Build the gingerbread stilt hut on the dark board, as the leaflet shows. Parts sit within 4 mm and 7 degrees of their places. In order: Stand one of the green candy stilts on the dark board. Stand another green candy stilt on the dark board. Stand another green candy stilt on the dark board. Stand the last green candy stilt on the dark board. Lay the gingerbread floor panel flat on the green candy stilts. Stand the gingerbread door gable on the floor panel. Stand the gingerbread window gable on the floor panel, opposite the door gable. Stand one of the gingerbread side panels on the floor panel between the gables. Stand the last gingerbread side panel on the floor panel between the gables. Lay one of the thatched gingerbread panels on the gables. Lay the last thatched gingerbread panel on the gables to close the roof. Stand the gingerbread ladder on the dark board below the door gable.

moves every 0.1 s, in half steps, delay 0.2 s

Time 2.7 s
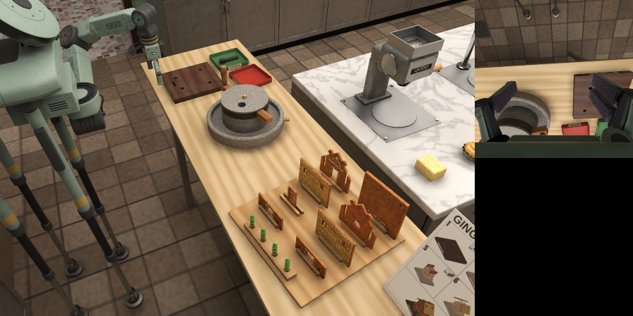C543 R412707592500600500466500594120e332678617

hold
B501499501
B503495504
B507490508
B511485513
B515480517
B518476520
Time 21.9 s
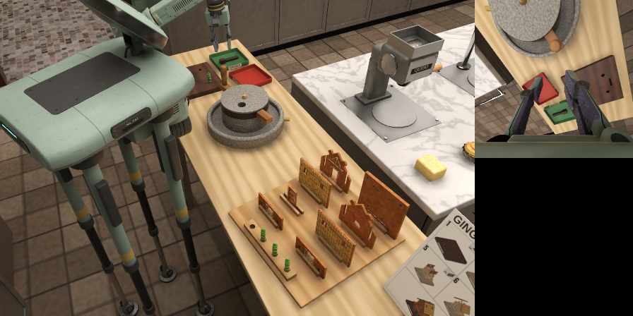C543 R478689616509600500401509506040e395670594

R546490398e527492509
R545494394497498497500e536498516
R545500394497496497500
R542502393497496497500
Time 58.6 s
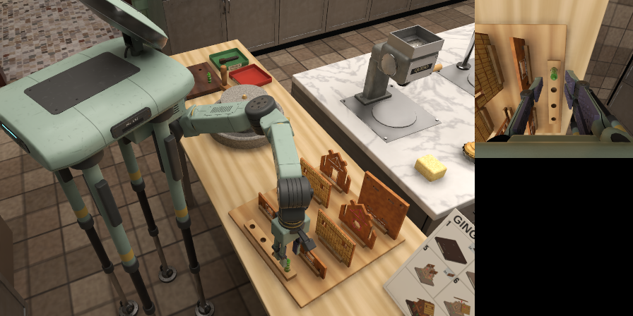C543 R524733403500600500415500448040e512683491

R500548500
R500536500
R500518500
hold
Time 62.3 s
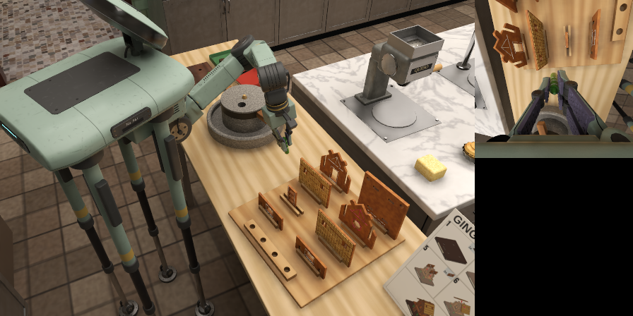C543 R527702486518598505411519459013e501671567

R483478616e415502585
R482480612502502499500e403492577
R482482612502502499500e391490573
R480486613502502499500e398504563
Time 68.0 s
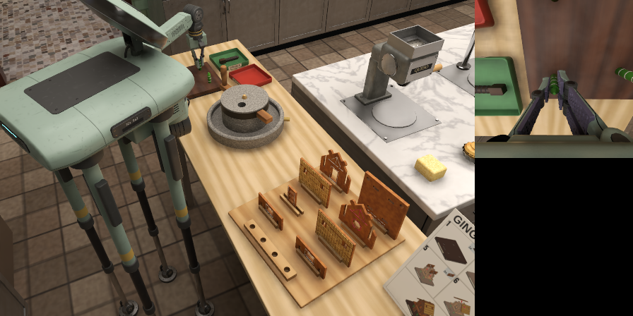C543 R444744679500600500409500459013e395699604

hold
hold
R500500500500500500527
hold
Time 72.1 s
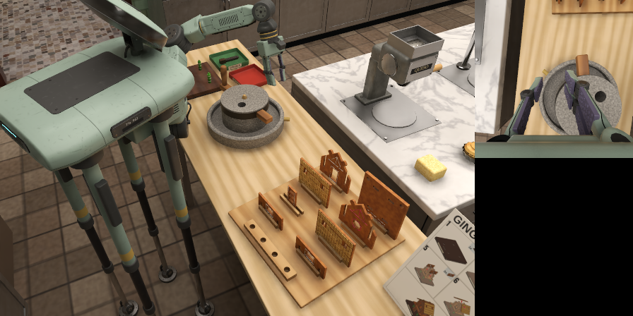C543 R530702570519592467413500450040e435678607

R556496396486498492500
R552496396489498494500
R554498395489500494500
R554502397488500492500
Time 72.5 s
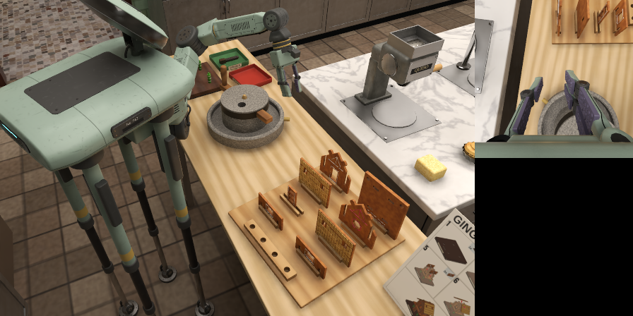C543 R541701548523588459414499449040e450680606

R555504399488498492500e569512479
R553506400488498492500e577524478
R554508395488500492500e577518472
R554512395488500492500e569506467
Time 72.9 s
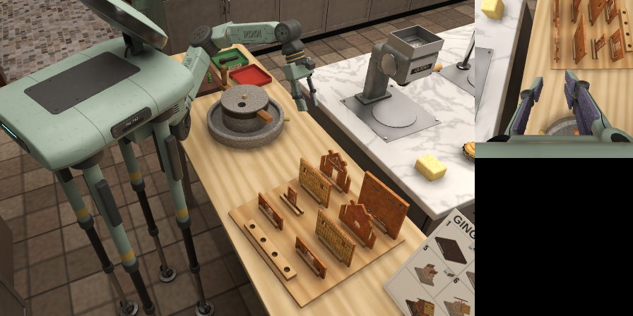C543 R552701527527584453414499449040e464679602

R552514398489498494500e564500460
R554518397491498493500e565504457
R554522402491498493500e562502454
R554526402490500491500e561506453
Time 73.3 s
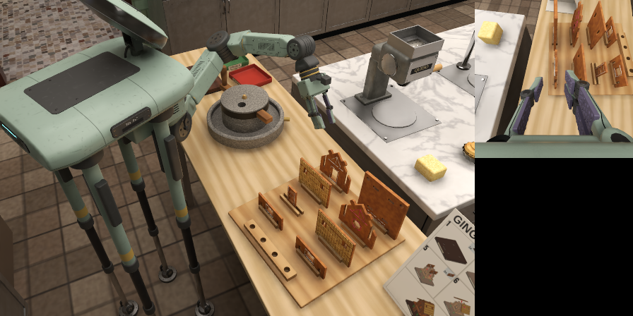C543 R563703504531579446414499449040e480681594

R552532407493500492500
R549538412493498494500
R548542419493498494500
R540540437
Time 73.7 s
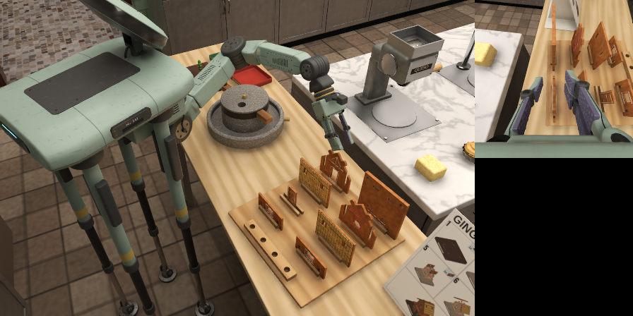C543 R574708484534574442414499449040e493682584

R530538452
R524532467499498496500
R516526481
R510514492
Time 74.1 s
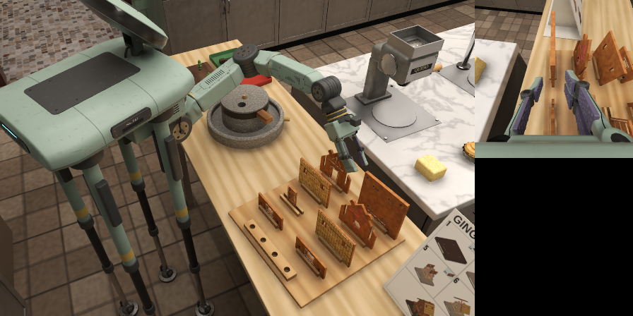C543 R582717469536571440414499448040e503685574

R504504499500500500500
R501500502
hold
hold
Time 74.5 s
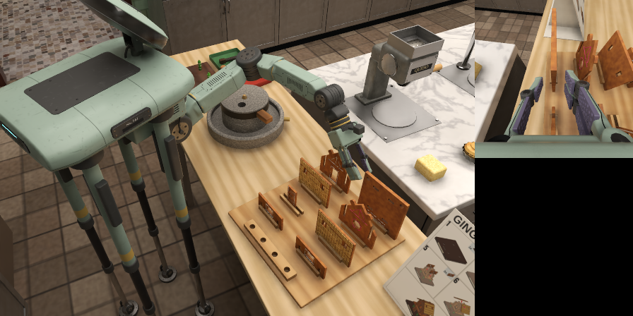C543 R584720466537571440415500448040e505686572

hold
R505510491
R512522480
R517534472
R518538469
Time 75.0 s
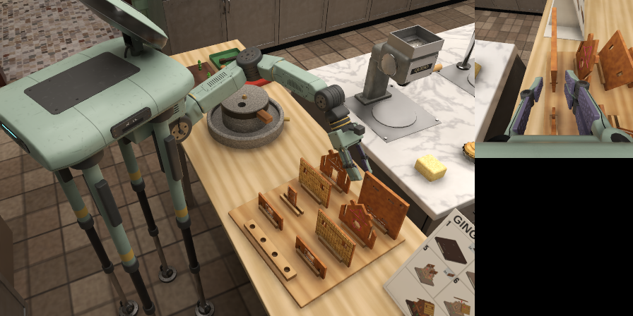C543 R585721465537571440415500448040e505687572

R516532474
R512524480
R506512489
hold
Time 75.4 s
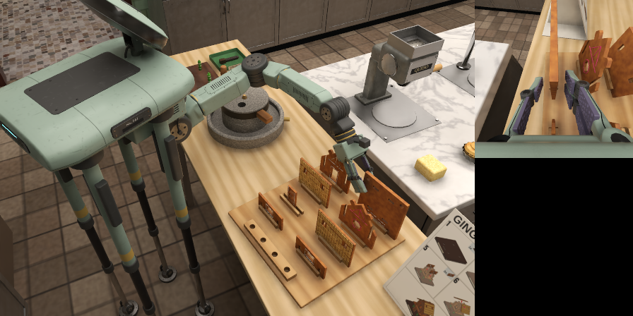C543 R589728459537571440415500448040e509690567

hold
R500500500500500500460
hold
hold
hold
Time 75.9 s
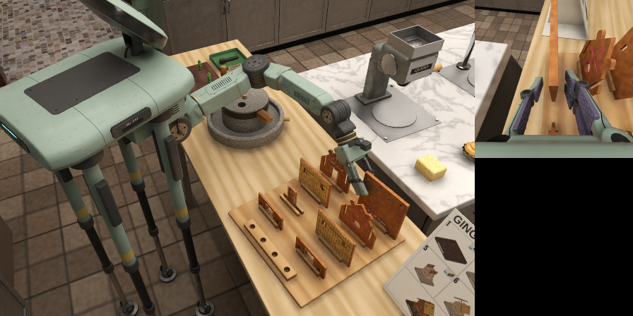C543 R589729458537571440415500448039e510690566

hold
hold
hold
hold
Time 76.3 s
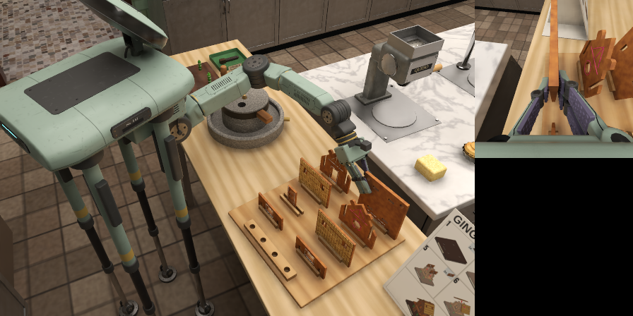C543 R589729458537571439415500448010e510690566

hold
hold
R501484502
R499466503
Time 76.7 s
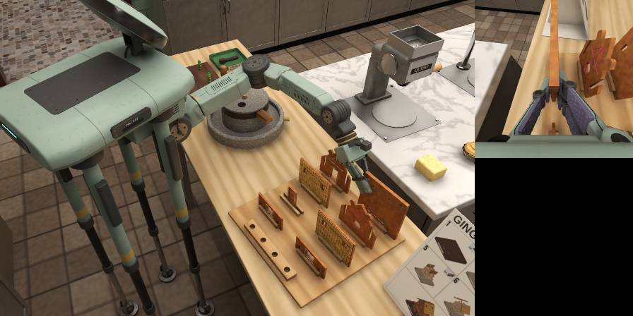C543 R589729458537571439415500448010e510690566

R498448511504502499500
R498440527509502496500
R494440556515504494500
R489444577520506492500
